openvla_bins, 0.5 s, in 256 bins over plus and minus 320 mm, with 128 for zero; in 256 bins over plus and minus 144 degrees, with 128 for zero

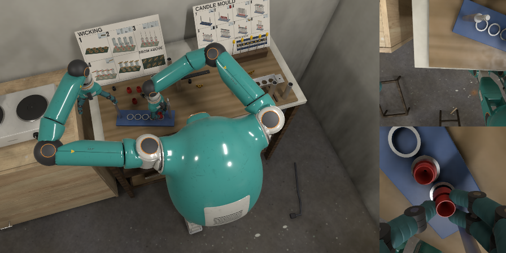R -147 -62 1472, 7 42 90, 51 -79 33, 11, tips 0 -14 145, 12 15 147, -12 13 146. L -388 -90 1269, 2 47 88, 96 -24 11, 126, tips 0 75 145, 12 -74 147, -12 -74 147. Base. Camera 2193, -2 -47 -88

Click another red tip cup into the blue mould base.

128 131 134 128 128 128 0 128 128 128 128 128 128 128 128 128 128 128 128 128 128 128 255 128 128 128 128 128 128 128 128 128 128 128 128
